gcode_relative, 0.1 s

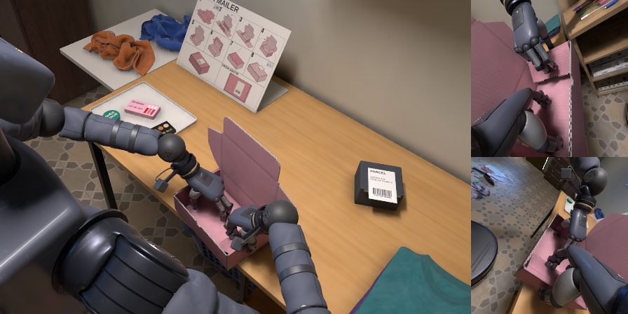R 423 -167 836, -1 -5 -100, 28 96 -5, 43, tips 15 18 124, 24 75 126, 6 78 126, -10 40 66, -22 39 59. L 473 -24 797, 0 0 -100, -26 97 0, 69, tips 15 -8 125, 24 -93 125, 6 -91 125, -10 -40 65, -21 -40 59. Base. Camera -72 -449 1752, 58 37 -73, 57 -82 4

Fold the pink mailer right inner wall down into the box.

T1 G91 G1 X0.0 Y0.0 Z0.0 A0.0 B0.0 C0.0 S42.2
T2 G91 G1 X0.0 Y0.0 Z0.0 A0.0 B0.0 C0.0 S77.1
